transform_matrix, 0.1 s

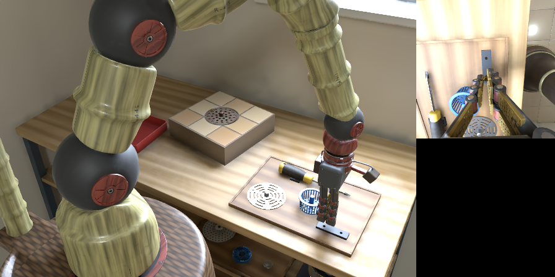R 510 -223 55, 0 0 -100, -100 -2 0, 7. Base. Camera -289 -450 849, 66 48 -57, 57 -82 -3
matrix: 0.022 -1.000 0.004 0.510 -1.000 -0.022 -0.002 -0.223 0.003 -0.004 -1.000 0.055; gripper: 0.007
base: 0.000 0.000 0.000

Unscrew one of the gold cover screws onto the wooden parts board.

matrix: 0.024 -1.000 0.003 0.511 -1.000 -0.024 -0.002 -0.256 0.002 -0.003 -1.000 0.053; gripper: 0.006
